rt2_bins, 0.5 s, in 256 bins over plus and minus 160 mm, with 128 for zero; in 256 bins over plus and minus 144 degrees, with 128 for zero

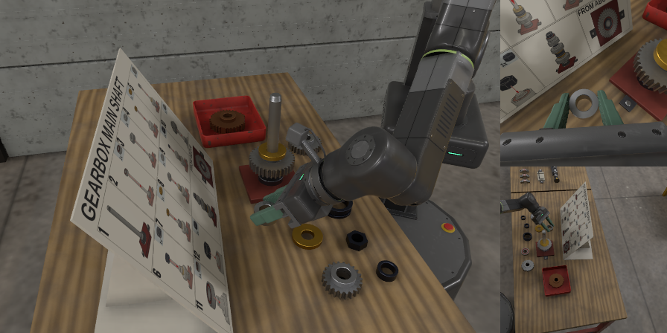R 649 -320 55, -11 -70 -71, -99 16 0, 41. Base. Camera 1137 -200 537, -75 -23 -61, -31 95 2

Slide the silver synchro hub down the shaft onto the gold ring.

0 98 122 217 128 128 128 184 128 128 128
